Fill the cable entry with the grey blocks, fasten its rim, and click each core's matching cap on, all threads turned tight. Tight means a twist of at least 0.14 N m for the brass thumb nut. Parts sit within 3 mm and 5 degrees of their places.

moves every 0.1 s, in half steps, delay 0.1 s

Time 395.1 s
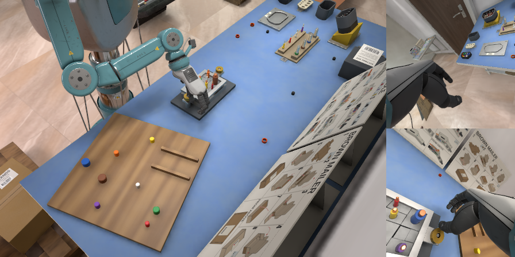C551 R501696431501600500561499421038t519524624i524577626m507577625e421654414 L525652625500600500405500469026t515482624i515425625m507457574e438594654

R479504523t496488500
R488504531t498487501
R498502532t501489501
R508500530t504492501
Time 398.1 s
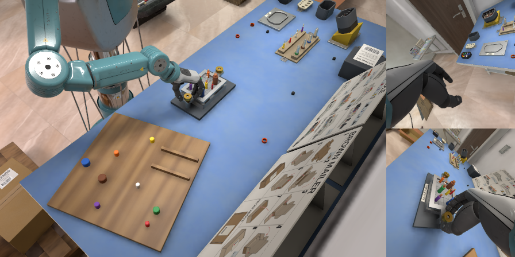C551 R495697441500600500592500539033t515523624i524571626m507571625e413632395 L525652625500600500405500469026t515482624i515425625m507457574e438594654

Rt500501501i499495500m500497500
R502502498500498500500t500507501i499490500m500491500
Rt500511501i500488500m500488500
Rt500511500i500493500m500494500
Rt500503499i500497499m500499499
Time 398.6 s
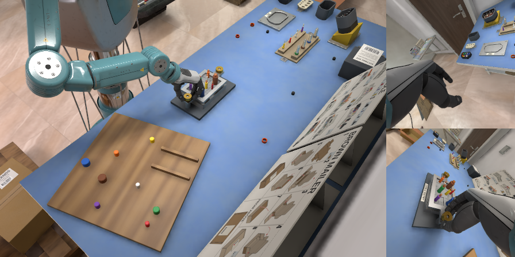C551 R495697441500600500592500540022t515527625i524564626m507563626e413632395 L525652625500600500405500469026t515482624i515425625m507457574e438594654

Rt501517494i498491496m499493496
Rt502529488i497485494m499486493
Rt504536484i497481493m499483492
R500500500t504539481i497480491m499482491
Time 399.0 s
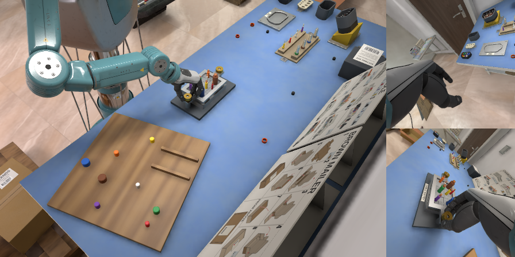C551 R495697441500600500592500539018t516529625i524562625m507562625e413632395 L525652625500600500405500469026t515482624i515425625m507457574e438594654

Rt504539481i496479492m498481491
hold
hold
R500500500500526502500t504536483i497480492m501484492
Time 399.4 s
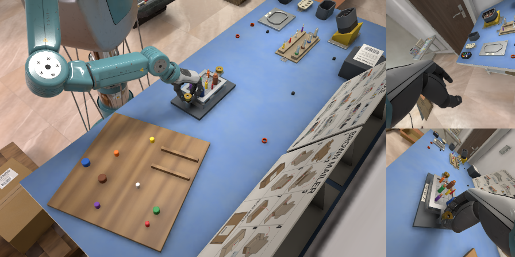C551 R495697441500600500592500539016t515530624i523562626m504561625e413632395 L525652625500600500405500469026t515482624i515425625m507457574e438594654

R502500498500550502500t504534484i498481492m502485493
R502500498498540500500t505532486m502486493
Rt506531487i497484494
Rt507530487i496485494
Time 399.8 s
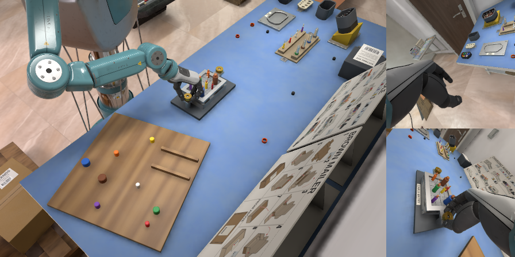C551 R495697441500600500599500516016t512530624i525560625m506562625e412636397 L525652625500600500405500469026t515482624i515425625m507457574e438594654

R502500498500500500500t507529488m499486493
Rt508528489i496486495m499486494
hold
R500500498500504500500t508530488
R500500498500522500500
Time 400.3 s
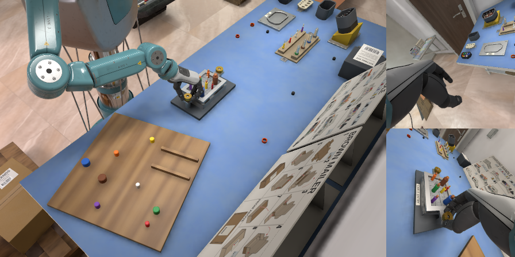C551 R495697441500600500599500516016t513530624i525560625m506562625e412636397 L525652625500600500405500469026t515482624i515425625m507457574e438594654

R500500498500538500500
R502500498500528500500t509529488i496485494
R502500498498512500500
hold
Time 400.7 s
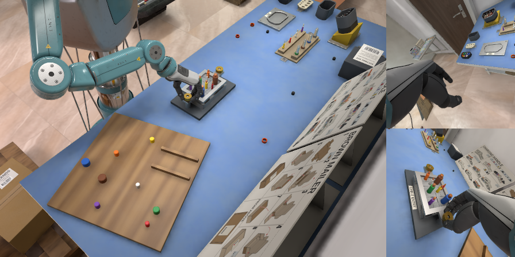C551 R495697441500600501600500497016t511530624i525560625m507562625e411640399 L525652625500600500405500469026t515482624i515425625m507457574e438594654

Rt512529488m499486493
hold
hold
R500500498500520502500
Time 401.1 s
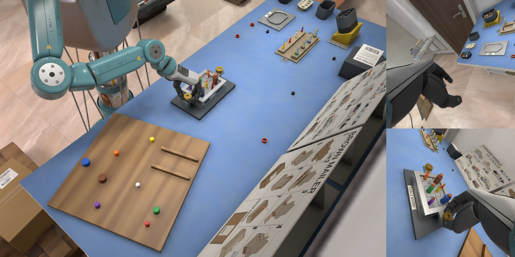C551 R495697441500600500600500496016t512530624i525560625m507562625e411640399 L525652625500600500405500469026t515482624i515425625m507457574e438594654

R500500498500538502500t512531488i496485494
R500500498500530500500
R500500496500514500500
hold
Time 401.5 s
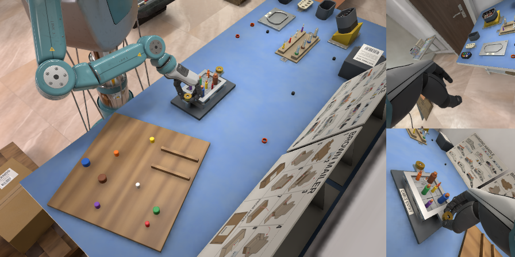C551 R495697441500600500598500479016t513530624i525560625m507562625e412644402 L525652625500600500405500469026t515482624i515425625m507457574e438594654

Rt512531487i495483493m499485493
hold
hold
Rt505517495i498491497m499493497
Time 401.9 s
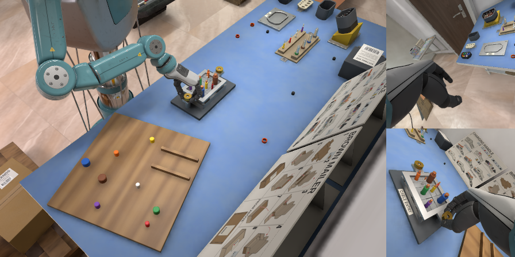C551 R495697441500600500597500478017t516529624i524561625m507561625e412644402 L525652625500600500405500469026t515482624i515425625m507457574e438594654

R500500500t499500500i501499500m500501500
Rt499499500i501500500
Rt499499500i500501500m500502500
Rt500499500i500502500m500502500
Rt500498500i500503500m500503500
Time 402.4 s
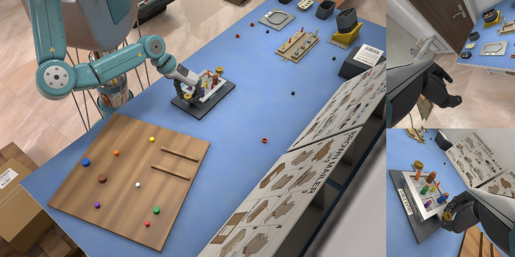C551 R495697441500600500597500478021t514527625i526562626m507564625e412644402 L525652625500600500405500469026t515482624i515425625m507457574e438594654

Rt500493499i500510499m500509500
Rt501495499i499510499m500507500
Rt501497500i498507500m500504500
Rt501500500i498501500
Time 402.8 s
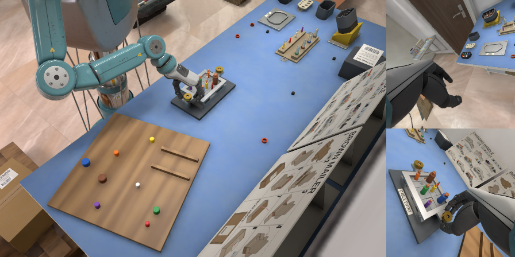C551 R495697441500600500597500477035t515522624i525571625m507571625e412644402 L525652625500600500405500469026t515482624i515425625m507457574e438594654

Rt500501500
Rt500501500
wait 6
R500466500e507482488
R500438500
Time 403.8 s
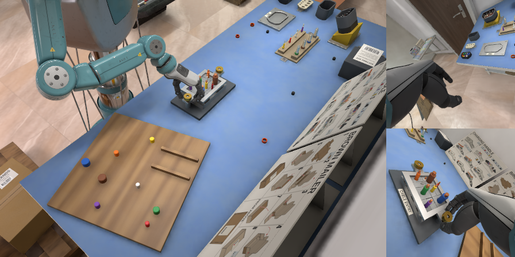C551 R495697441500600500597500477034t515523624i523571625m507571625e412644402 L525652625500600500405500469026t515482624i515425625m507457574e438594654

R500454500
R500484500
R500498500
R500500500
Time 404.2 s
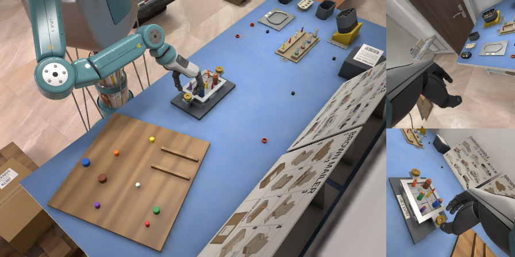C551 R495689441500600500597500477034t515523624i523571625m507571625e414641400 L525652625500600500405500469026t515482624i515425625m507457574e438593654

R500502500500496500500
R500508500500482500500
R500516500500466500500
R500520500500460500500
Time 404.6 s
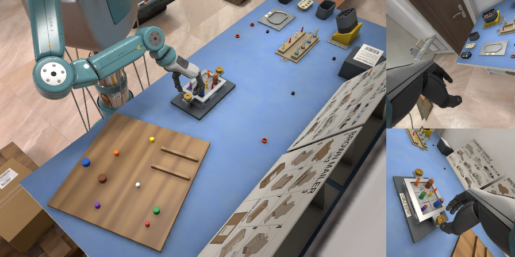C551 R495690441500600500599500486034t515523624i523571625m507571625e413640399 L525652625500600500405500469026t515482624i515425625m507457574e438594654

R500520500500458500500
R500520500500458500500
R500520498500458500500
R502520500502458500500
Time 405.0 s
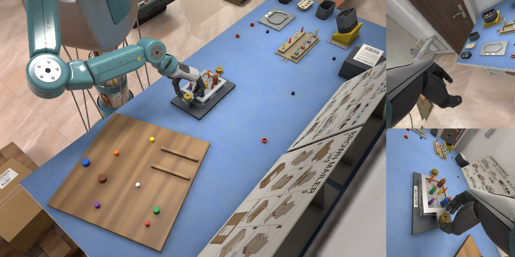C551 R495694441499600500598501518034t515523624i523571625m507571625e412635396 L525652625500600500405500469026t515482624i515425625m507457574e438593654

R500518500502460500500
R500510498500476500500
hold
hold
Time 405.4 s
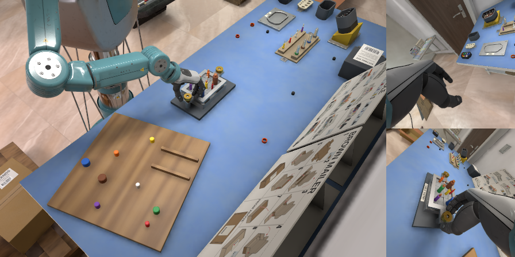C551 R495697441500600500592500539034t515523624i523571625m507571625e413632395 L525652625500600500405500469026t515482624i515425625m507457574e438594654

R500500500500500500500
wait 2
R500500502t500505500i500496500m500495500
R500502504t500511500i500490500m500489500
Rt500511500i500490500m500488500
Rt500505500i500495500m499499500
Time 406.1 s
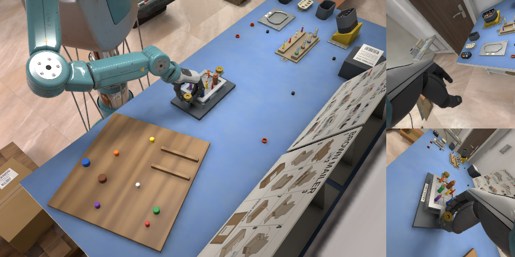C551 R495697441500600500592500539022t515528625i524565625m507564625e413632395 L525652625500600500405500469026t515482624i515425625m507457574e438593654

R500500500t501510497i499500499m499499498
Rt503525490i498493497m499492495
Rt505537482i498485494m499484492
Ri498483494
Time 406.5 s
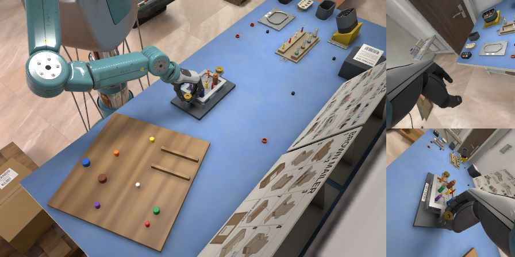C551 R495697441499600500592501539018t515531624i523565625m506563624e413632395 L525652625500600500405500469026t515482624i515425625m507457574e438594654

Rt505537482i498480492m499482492
Ri497480493
R504498504500500498500
Ri497482493m500484492
hold
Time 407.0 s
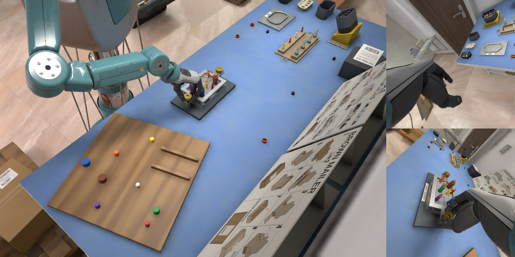C551 R495697441500600500592500539016t514531624i524563625m505561624e413632395 L525652625500600500405500469026t515482624i515425625m507457574e438594654

R502498502500504500500
R502500502500526500500
R502500502500546500500
R502498502500538498500
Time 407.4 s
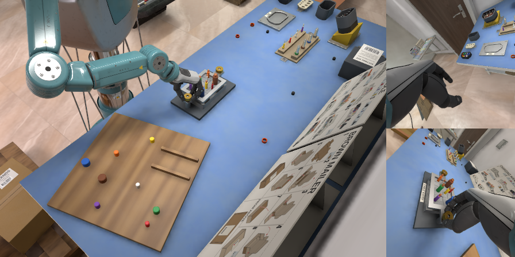C551 R495698441500600500596501528016t513531624i525562624m505562624e412634396 L525652625500600500405500469026t515482624i515425625m507457574e438593654

R504498500
hold
Rt511537482
hold
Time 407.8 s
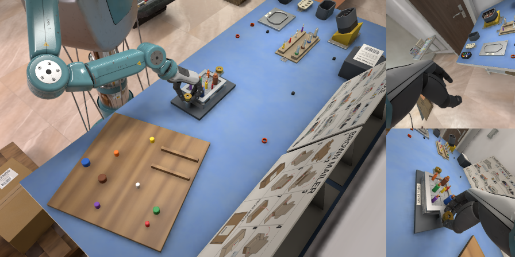C551 R495698441500600500599500516016t511531624i525562624m506562624e411637397 L525652625500600500405500469026t515482624i515425625m507457574e438594654

hold
R504498500502522500500
R504498500502540500500
R504498500500532498500t511537481i496483493
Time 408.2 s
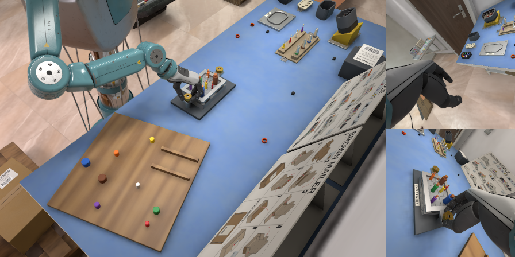C551 R495697441500600501600500507016t511531624i525562624m506562624e411638398 L525652625500600500405500469026t515482624i515425625m507457574e438593654

hold
hold
Rt512537481i496482493
hold
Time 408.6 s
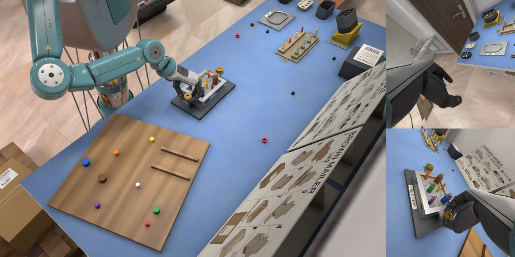C551 R495698441500600500600500497016t512531623i525562624m506562624e411641400 L525652625500600500405500469026t515482624i515425625m507457574e438594654

hold
R502498500500522500500
R502498500500540500500
R504498500500532500500
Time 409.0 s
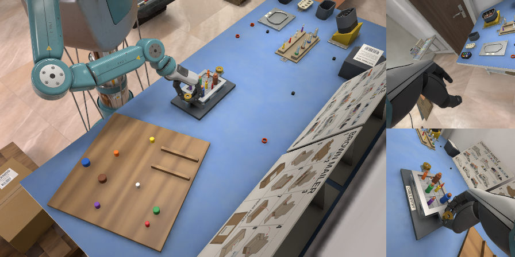C551 R495697441500600500599500487016t513531624i524563625m506562624e411642400 L525652625500600500405500469026t515482624i515425625m507457574e438593654

hold
hold
R502498500500514500500t512538481e508506506
R502498500500526500500
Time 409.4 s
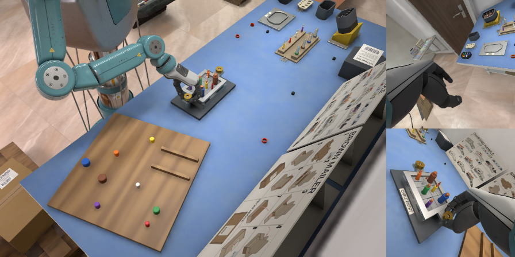C551 R495697441500600500597500477016t513531624i524563625m506562624e412645403 L525652625500600500405500469026t515482624i515425625m507457574e438594654

R502498500500520500500
hold
R502498500500504498500
hold
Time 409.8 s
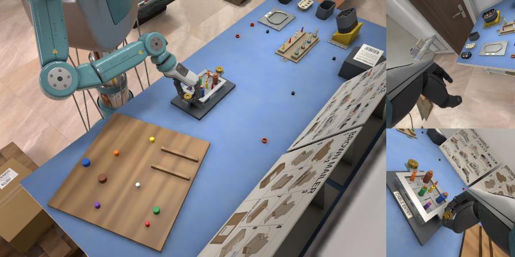C551 R495697441500600500594500467016t513531624i524563625m506562624e413647405 L525652625500600500405500469026t515482624i515425625m507457574e438594654

Rt512538481i496480492
hold
R502498500500506500500
R502498500500536500500
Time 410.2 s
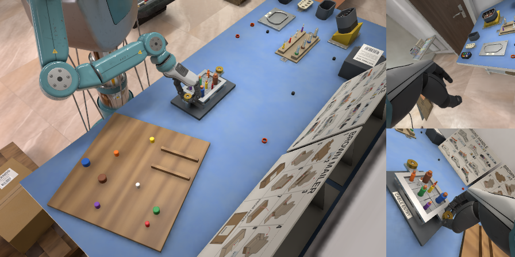C551 R495697441500600500594500466016t515531624i523563625m505561624e413647405 L525652625500600500405500469026t515482624i515425625m507457574e438594654

R502498502500562500500
R502498502500548500500
R502498502500520500500t509538481m500485493
hold
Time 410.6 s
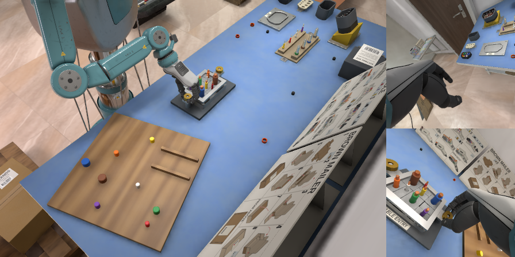C551 R495697441500600500580500440016t516531624i522563625m505561624e416654412 L525652625500600500405500469026t515482624i515425625m507457574e438594654

hold
hold
R502498502500522500500
R502498502500540500500
R502498502500532500500
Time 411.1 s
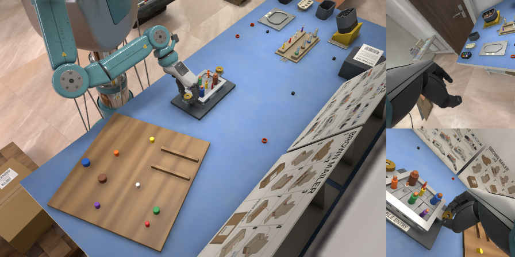C551 R495697441500600500576500435017t516531624i522563625m506561624e417655414 L525652625500600500405500469026t515482624i515425625m507457574e438594654

Rt508538481
hold
hold
hold
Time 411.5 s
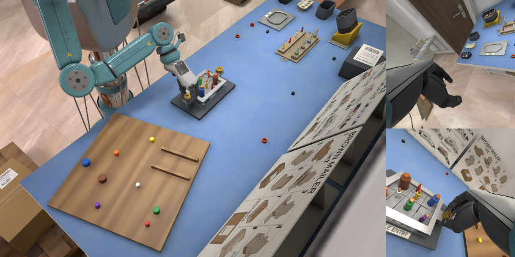C551 R495697441500600500566500425017t516531624i522563625m506561624e419657417 L525652625500600500405500469026t515482624i515425625m507457574e438594654

R502498500500522500500e517506515
R502498500500540500500
R502498502500530500500
R502498500500512500500
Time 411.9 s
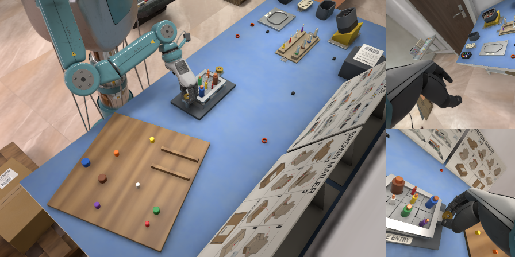C551 R495697441500600500553500415017t515531624i522563625m506561624e421659420 L525652625500600500405500469026t515482624i515425625m507457574e438594654

hold
hold
hold
R502498500500522500500t508537482
R502498500500540500500
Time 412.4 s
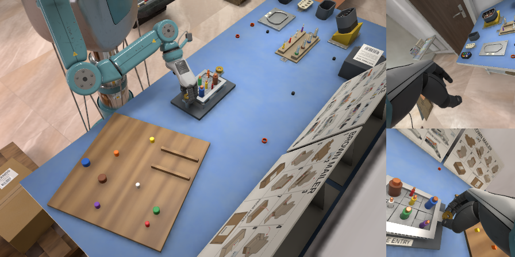C551 R495697441500600500551500414017t515531624i523563625m506561624e422660422 L525652625500600500405500469026t515482624i515425625m507457574e438594654

R502498500500532500500
hold
hold
R500498500500502500500t508529488i498485494m499488494
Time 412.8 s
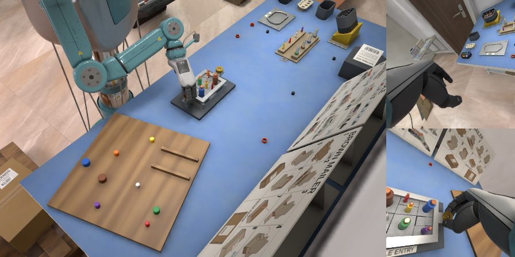C551 R495697441500600500534500406016t513531624i523563625m506562625e425662427 L525652625500600500405500469026t515482624i515425625m507457574e438594654

Rt503510497i499495498m500496498
Rt500499500i500501500m500501500
Rt500499500i500501500
R500500500t501499500i500502500m500501500
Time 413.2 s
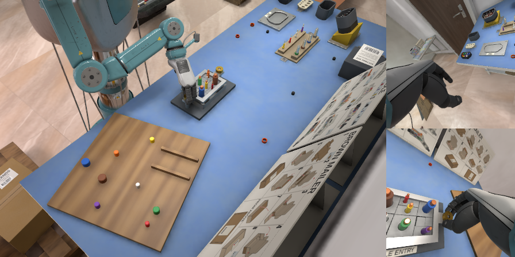C551 R495697441500600500533500406019t513529624i523564625m506563625e425662427 L525652625500600500405500469026t515482624i515425625m507457574e438594654

Rt501499500i500502500m500502500
Rt501494500i500506500m500506500
Rt502493500i500507500m500508500
Rt502495500i501504500m500505500
hold
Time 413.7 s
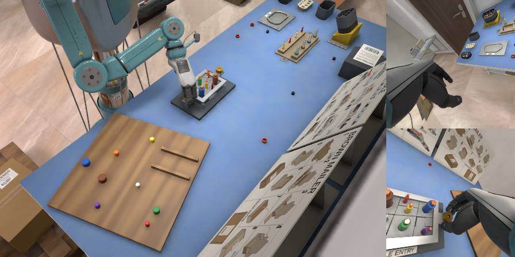C551 R495697441500600500533500406030t514524624i523570625m506569625e425662427 L525652625500600500405500469026t515482624i515425625m507457574e438594654

Rt501501500
Rt500501500
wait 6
R500500500500472500500
R500498500500444500500
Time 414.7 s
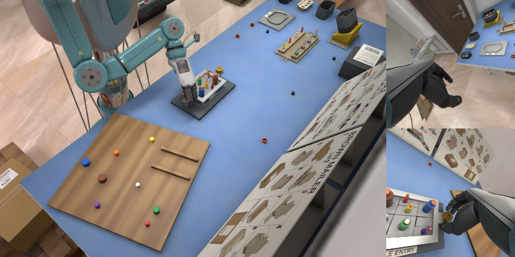C551 R495697442500600500535500406033t515523624i524571625m506571625e425662427 L525652625500600500405500469026t515482624i515425625m507457574e438594654

R498498498500432500500e462466434
R500500498500436500500
R500500500500460500500
hold
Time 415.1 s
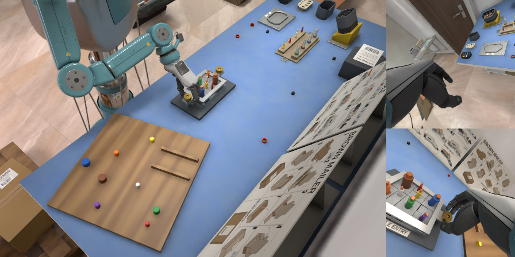C551 R495697441500600500573500431033t515523624i524571625m506571625e418656416 L525652625500600500405500469026t515482624i515425625m507457574e438593654

R500500502502498500500
hold
hold
Rt500502500i500499500m500498500
R500500500498500498500t500507500i500493500m500492500
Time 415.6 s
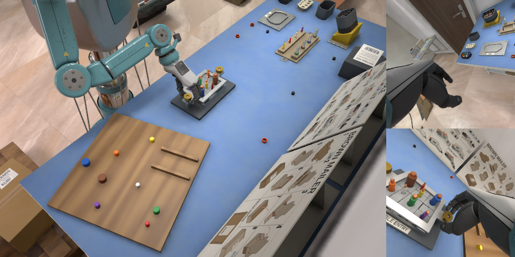C551 R495697441500600500575500434033t515523624i524571625m506571625e417655414 L525652625500600500405500469026t515482624i515425625m507457574e438593654

Rt500511500i500489500m500489500
R500500500t500511500i500489500m500490500
Rt500505499i500499500m500498499
Rt502520492i498494497m499492495
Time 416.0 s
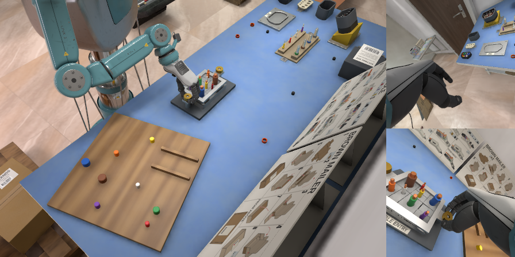C551 R495697441501600500575499434020t515528625i524563626m506564626e417655414 L525652625500600500405500469026t515482624i515425625m507457574e438593654

Rt504534484i497487494m499485491
Rt504537482i497484493m499483491
Rt504537482i498482493m499481491
hold
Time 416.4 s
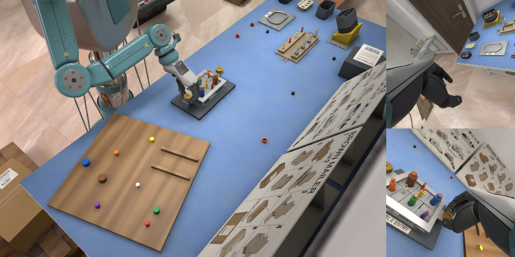C551 R495697442501600500575499434017t516531623i523563624m506564624e417655414 L525652625500600500405500469026t515482624i515425625m507457574e438593654

hold
Ri497483494
R502498498500506500500
R502498498500528500500
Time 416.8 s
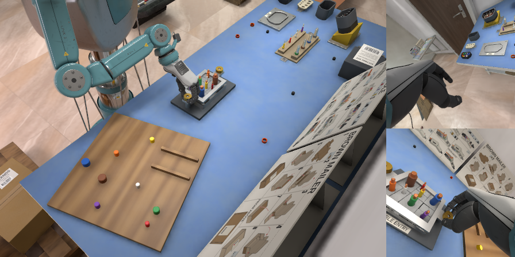C551 R495697442500600500575499433016t516532624i525562625m504563624e417655414 L525652625500600500405500469026t515482624i515425625m507457574e438593654

R502498498500548500500
R500498498500538500500
hold
hold
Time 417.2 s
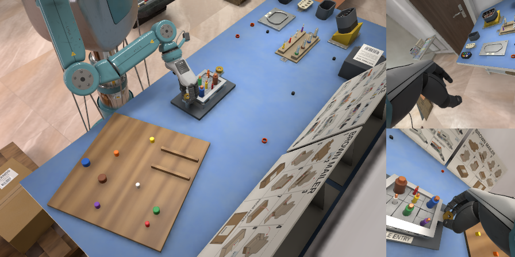C551 R495697442500600500556500417015t512532623i525561625m504563624e420659421 L525652625500600500405500469026t515482624i515425625m507457574e438593654

hold
hold
R500498496500522500500
R500498496500540500500e526512531
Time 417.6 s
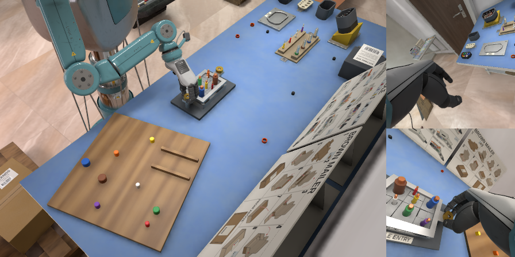C551 R495697442501600500555500416015t512532623i525561625m504563624e421659421 L525652625500600500405500469026t515482624i515425625m507457574e438593654

R498498496500530500500
Rt512536482i496484493m501481491
R496498496500504502500
hold
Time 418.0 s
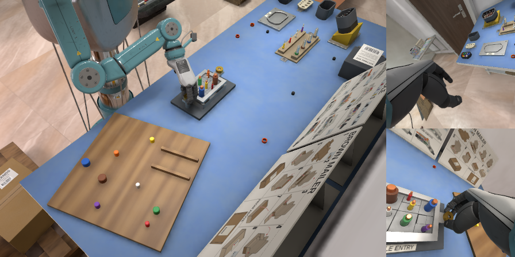C551 R495697442501600500540500408015t510532623i525560624m506563625e424661425 L525652625500600500405500469026t515482624i515425625m507457574e438593654

hold
R498498498500516500500
R502498500500528498500t513536482e512516537
R502496500500532498500e495544594
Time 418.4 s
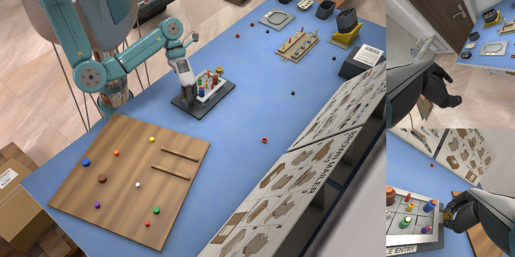C551 R495697442501600500533500406015t510532623i525560624m507563625e425661426 L525652625500600500405500469026t515482624i515425625m507457574e438593654

R498498498500522500500e487540591
Rt515536482
R498498498
hold
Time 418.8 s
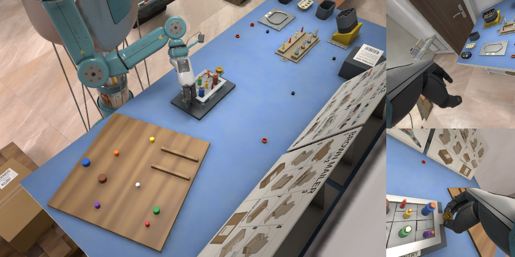C551 R495697442501600500521500402015t511532623i525561624m507563625e423668440 L525652625500600500405500469026t515482624i515425625m507457574e438593654

hold
hold
R502498498500522500500t513537481i495483493e507514558
R500498498500540500500e514518603
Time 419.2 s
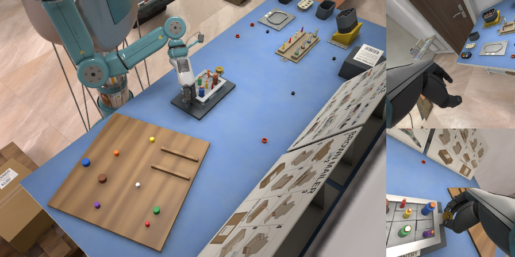C551 R495697442501600500520500402016t513531624i525561624m507563625e423668440 L525652625500600500405500469026t515482624i515425625m507457574e438593654

R498498498500532500500
Re506502530
hold
hold
